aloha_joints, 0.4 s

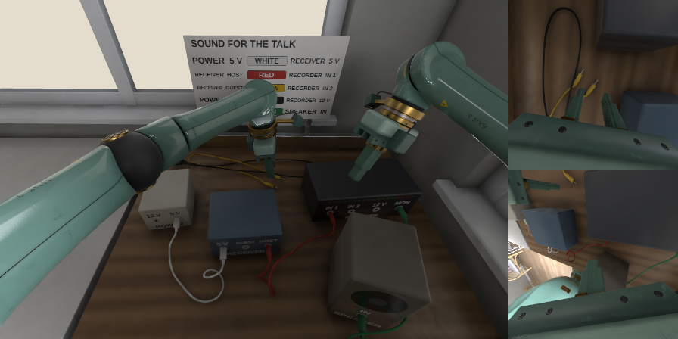R joints 88 23 -66 67 147 -131 61, 546 -114 967, -33 32 -89, 45 -77 -45, 0. L joints 83 8 -70 47 106 -101 -16, 636 73 854, 0 -19 -98, -99 -12 2, 33. Torso joints 274. Base. Head 13 45. Camera 173 18 1311, 69 15 -70, 22 -98 0
[1.447, 0.141, -1.220, 0.814, 1.850, -1.768, -0.285, 0.30, 1.534, 0.401, -1.158, 1.163, 2.571, -2.282, 1.068, 0.00, 0.274, 0.000, 0.000, 0.000, 0.219, 0.781]

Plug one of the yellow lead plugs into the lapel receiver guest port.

[1.395, 0.087, -1.194, 0.674, 1.778, -1.670, -0.565, 0.30, 1.533, 0.401, -1.158, 1.162, 2.572, -2.282, 1.067, 0.00, 0.274, 0.000, 0.000, 0.000, 0.219, 0.781]
